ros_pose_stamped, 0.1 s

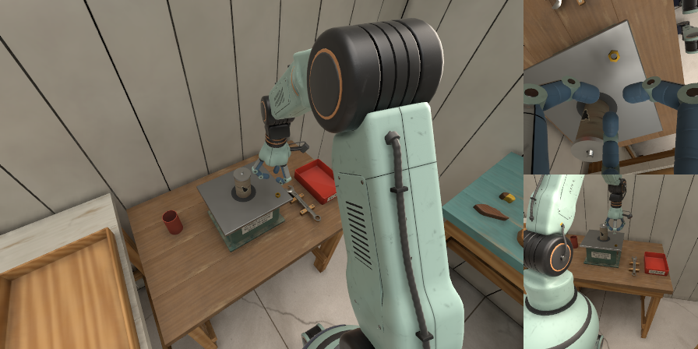R 477 -118 257, 0 0 -100, -63 77 0, 28, tips 0 -22 132, 20 11 132, -20 11 132. Base. Camera 42 171 821, 60 -34 -73, -49 -87 0
pose: {position: {x: 0.4771, y: -0.1176, z: 0.2573}, orientation: {x: -0.337, y: 0.942, z: 0.000, w: 0.002}}
gripper: {position: 0.0285}
thumb: {thumb_x: 0.0000, thumb_y: -0.0217, thumb_z: 0.1319}
index: {index_x: 0.0195, index_y: 0.0111, index_z: 0.1317}
middle: {middle_x: -0.0195, middle_y: 0.0112, middle_z: 0.1317}
base: {forward: 0.0000, left: 0.0000, turn_left: 0.000}

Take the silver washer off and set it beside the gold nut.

pose: {position: {x: 0.5023, y: -0.0847, z: 0.2813}, orientation: {x: -0.369, y: 0.929, z: 0.003, w: -0.001}}
gripper: {position: 0.0256}
thumb: {thumb_x: 0.0000, thumb_y: -0.0207, thumb_z: 0.1309}
index: {index_x: 0.0165, index_y: 0.0091, index_z: 0.1297}
middle: {middle_x: -0.0165, middle_y: 0.0092, middle_z: 0.1297}
base: {forward: 0.0001, left: 0.0000, turn_left: 0.000}
